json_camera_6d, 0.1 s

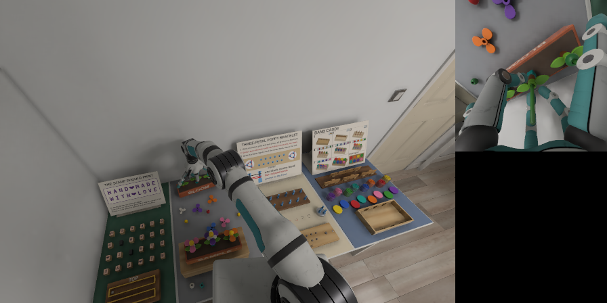R -187 149 1101, 0 69 72, -39 -67 64, 29, tips 0 -23 147, 110 -36 132, 13 18 146, -13 18 146, -109 -35 132. Base. Camera 1009, 0 -69 -73
{"arm": {"position": [-0.187, 0.149, 1.101], "rotation": [-0.922, 0.277, -0.270, -0.386, -0.669, 0.635], "gripper": 0.029, "thumb": [0.000, -0.023, 0.147], "index": [0.110, -0.036, 0.132], "middle": [0.013, 0.018, 0.146], "ring": [-0.013, 0.018, 0.146], "little": [-0.109, -0.035, 0.132]}, "base": [0.000, 0.000, 0.000]}

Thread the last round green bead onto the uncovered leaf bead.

{"arm": {"position": [-0.187, 0.135, 1.085], "rotation": [-0.926, 0.272, -0.264, -0.378, -0.670, 0.638], "gripper": 0.029, "thumb": [0.000, -0.023, 0.147], "index": [0.112, -0.037, 0.130], "middle": [0.013, 0.019, 0.146], "ring": [-0.014, 0.019, 0.146], "little": [-0.113, -0.036, 0.129]}, "base": [0.000, 0.000, 0.000]}
